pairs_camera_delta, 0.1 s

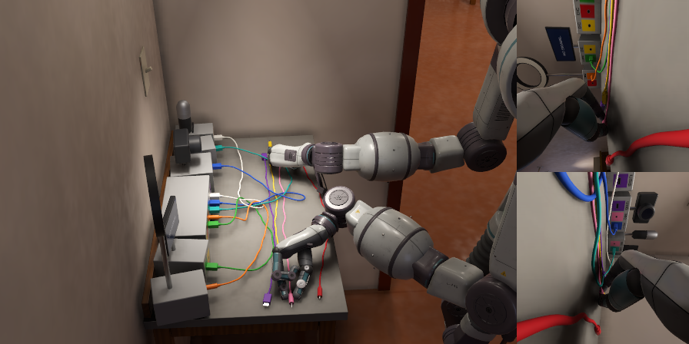R 77 -49 1946, -3 -7 100, -99 -13 -3, 0, tips 17 47 153, 24 76 155, 8 55 93. L 78 288 1459, -6 92 -40, 99 10 9, 0, tips 17 -44 153, 24 -72 157, 9 -54 92. Base. Camera 1084, -4 -82 -57

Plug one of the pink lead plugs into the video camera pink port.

R: position x=-1 y=+1 z=+2 rotation rx=-0.2 ry=-0.1 rz=-0.1 thumb thumb_x=+5 thumb_y=+5 thumb_z=-1 index index_x=+1 index_y=-6 index_z=-1 middle middle_x=+0 middle_y=+0 middle_z=-2 | L: position x=+0 y=+3 z=+1 rotation rx=+0.2 ry=+0.1 rz=-0.2 thumb thumb_x=+5 thumb_y=-7 thumb_z=-2 index index_x=+2 index_y=+10 index_z=-4 middle middle_x=+0 middle_y=+0 middle_z=-3 | base forward=+0 left=+0 turn_left=+0.0
